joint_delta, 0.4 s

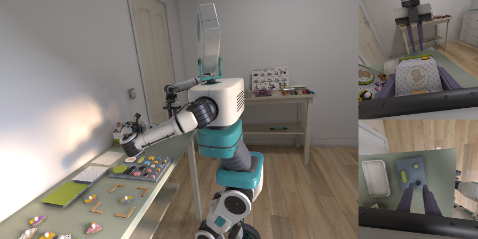R joints 104 51 -103 102 -82 86 -36, 463 -256 921, 0 0 -100, -100 8 0, 26. L joints 68 25 -77 74 -43 55 -78, 496 -89 943, -16 -92 -35, -98 17 0, 81. Torso joints 330. Base. Camera -250 949 1377, 46 -84 -29, -89 -45 -12

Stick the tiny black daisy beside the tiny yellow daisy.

R467500488503470466513500 L500501500501500500500497 B500500500
